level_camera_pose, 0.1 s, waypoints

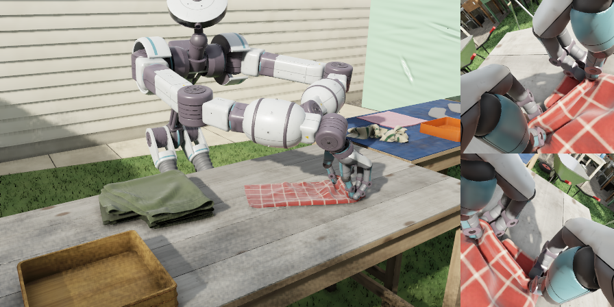R 378 557 1187, 0 100 -1, 91 1 41, 0, tips 22 57 152, 30 74 153, 6 59 152. L 359 564 1312, -1 100 1, -99 -1 16, 0, tips 22 -52 151, 31 -70 154, 6 -65 152. Base. Camera 1383, -1 33 94, 100 2 0
R595639547500600499591501541000t500500500i500500500m500500500 L590641578499600501401499516000t500500500i500500500m500500500 B500500500

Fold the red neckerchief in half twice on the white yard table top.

R595638547500600499591500541000t503526487i499484494m500495497 L590639578500600501401500515001t503477490i499517494m501505498 B499500500
